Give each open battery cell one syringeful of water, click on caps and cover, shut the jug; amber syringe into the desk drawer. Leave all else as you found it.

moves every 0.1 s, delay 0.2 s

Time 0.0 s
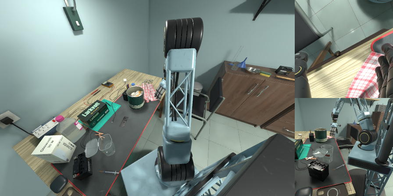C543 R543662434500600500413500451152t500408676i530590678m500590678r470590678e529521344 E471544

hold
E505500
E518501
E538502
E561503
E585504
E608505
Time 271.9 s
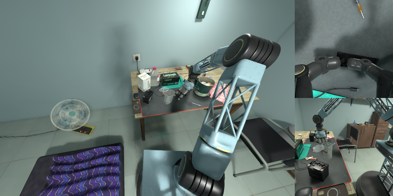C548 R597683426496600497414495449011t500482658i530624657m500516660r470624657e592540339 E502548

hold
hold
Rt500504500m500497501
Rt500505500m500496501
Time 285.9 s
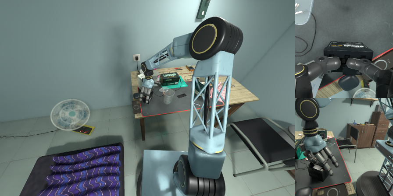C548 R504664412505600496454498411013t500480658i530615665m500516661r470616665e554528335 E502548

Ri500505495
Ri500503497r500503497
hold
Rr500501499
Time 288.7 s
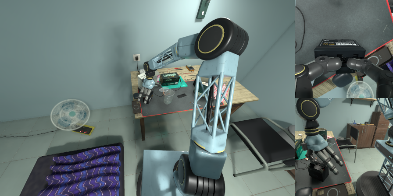C548 R502664408494599490455489411010t500483656i530624657m500516660r470624657e559529336 E502548

R500501499t500497504
R501490500
R506477504499502501500t500497503
R516464511500506501500t500499500
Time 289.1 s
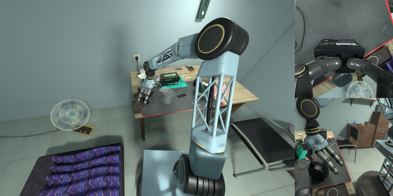C548 R502663408494599490455488411012t500481659i530624657m500516660r470624657e560529335 E502548

R527459518502511502500t500501498
R536459522503517504500
R544460524504522504500
R549463523505524504500
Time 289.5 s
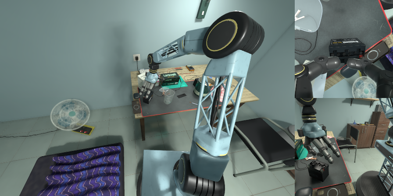C548 R511647414490599493443489419012t500481658i530624657m500516660r470624657e565524328 E502548

R552467521506525504500
R555471520506526503500
R557475517507527503500
R559480515507528502500
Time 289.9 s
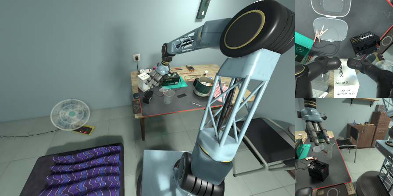C548 R532633423484599506419490443011t500482658i530624657m500516660r470624657e570518317 E502548

R562486511508529501500
R563494509508529500500
R561505505508529500500
R560515502508528499500
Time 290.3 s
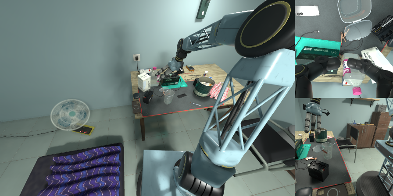C548 R557628429487597521403492479011t500482658i530624657m500516660r470624657e572514308 E502548

R555528498508525498500
R548539496507522497500
R540549495505519497500
R531556495504515498500
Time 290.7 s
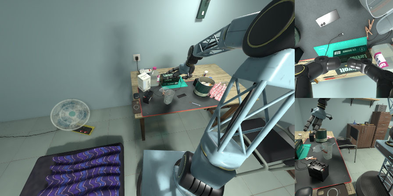C548 R580637429499594534401493515011t500482658i530624657m500516660r470624657e573513306 E502548

R522560494503511498500
R515562495503507498500
R509558496502504498500
R506552497
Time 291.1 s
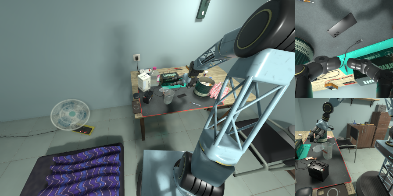C548 R591660428507593537405494531011t500482658i530624657m500516660r470624657e574518317 E502548

R502541498
R501531498
R500519499
R500508499
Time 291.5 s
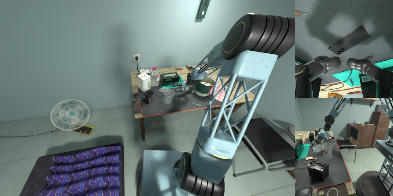C548 R593678427508592538406495533011t500482658i530624657m500516660r470624657e575525327 E502548

hold
hold
hold
R500507501
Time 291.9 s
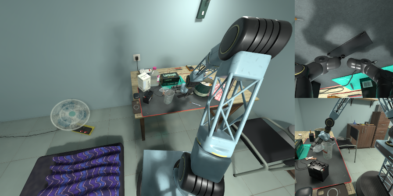C548 R593680426508592538406495533011t500482658i530624657m500516660r470624657e575526328 E502548

R501512501
R501510501
R500503500
hold
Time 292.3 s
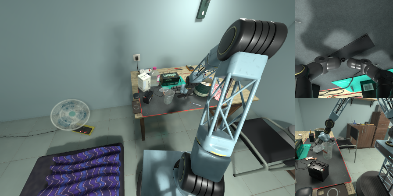C548 R593683427508592538406495533011t500482658i530624657m500516660r470624657e576528330 E502548

hold
hold
R500501500
R500502500
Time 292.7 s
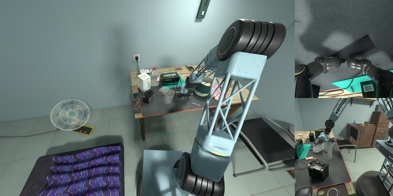C548 R593683427508592538406495533011t500482658i530624657m500516660r470624657e575528331 E502548

R500503500
R500500500
hold
hold
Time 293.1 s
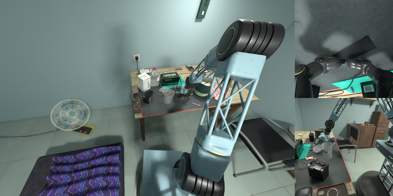C548 R593684427508592538406495533011t500482658i530624657m500516660r470624657e575528331 E502548

hold
hold
hold
R500500499
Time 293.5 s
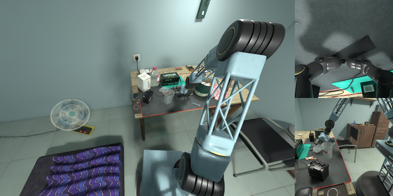C548 R593684427508592538406495533011t500482658i530624657m500516660r470624657e575528331 E502548

hold
R500499499
hold
hold
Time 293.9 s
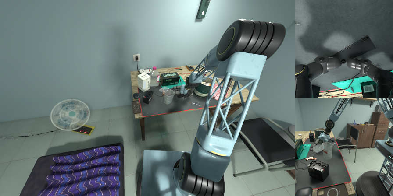C548 R593684426508592538406495533011t500482658i530624657m500516660r470624657e576528331 E502548

hold
Rt500501500m500499500
Rt500504500m500495500
Rt500505500
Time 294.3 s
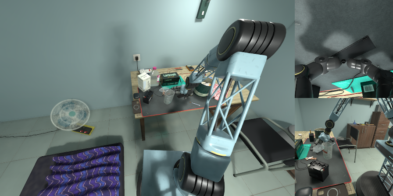C548 R593683426508592538406495533011t500482658i530624657m500516660r470624657e576528331 E502548

Rm500495500
Rt500504500m500495500
Rt500504500m500495500
Rt500504500
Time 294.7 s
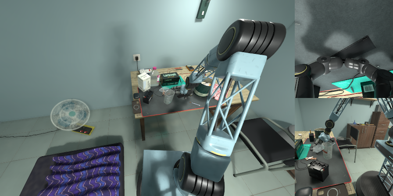C548 R593683426508592538406495533000t500487658i530624657m500510660r470624657e576528331 E502548

R500499500t500500499m500499500
R500498500t500501499i500496504m500496498r500496503
R500497500t500502499i500494505r500494505
R500496500t500502499i500493506r500494505
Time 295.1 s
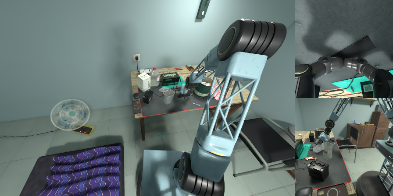C548 R593683426508592538406495533000t500488658i530624658m500508660r470623658e576527330 E502548

Ri500492506r500495504
Ri500492506r500494505
Ri500493505r500494505
Ri500494504r500493505
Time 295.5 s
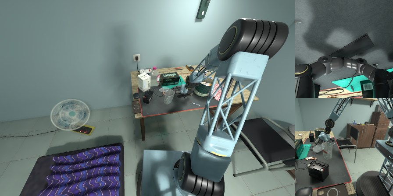C548 R593682426508592538406495533000t500488658i530614665m500508660r470616664e575527330 E502548

Rr500494504
Rt500501499i500497502m500498498r500498501
Rt500498499i500504497m500502499r500506496
Rt500495500i500508494m500507500r500513490
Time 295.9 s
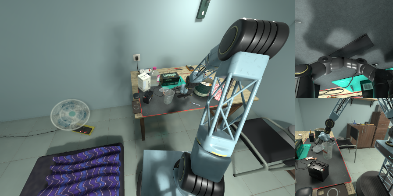C548 R593682426508592538406495532000t500488658i530612667m500508660r470609669e576527329 E502548

Rt500494500i500509494m500508500r500514489
Ri500509492m500506501
Ri500506495
Rr500501499
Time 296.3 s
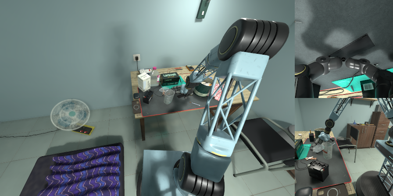C548 R593682426508592538406495533009t500483657i530621660m500515660r470623658e576527330 E502548

hold
R500497500501500501500
R500493501501500503500
R501492501502500503500
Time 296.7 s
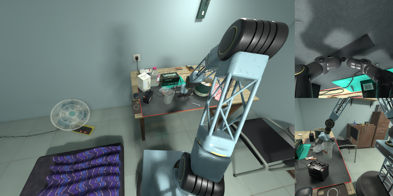C548 R593682426508592538406494532011t500482657i530625657m500516660r470624657e576527329 E502548

R501495501501500502500
hold
hold
hold
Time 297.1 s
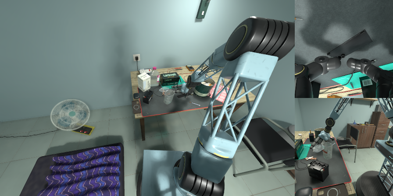C548 R593680427505592540406491533011t500482657i530625657m500516660r470624657e580526327 E502548

R500506500
R500512500
R500511500
hold
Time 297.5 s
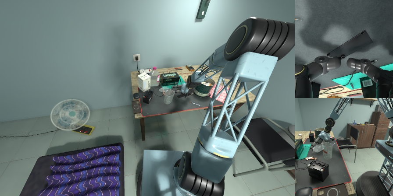C548 R593682427505592539406491533011t500482657i530625657m500516660r470624657e580527328 E502548

hold
hold
R500502500
R500503500
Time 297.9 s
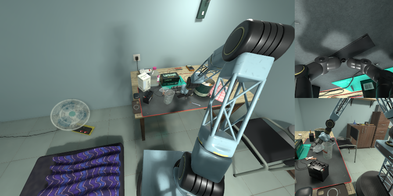C548 R593683427505592540406491533011t500482657i530625657m500516660r470624657e580528329 E502548

R500504500
R500500500
Rt500499501
hold
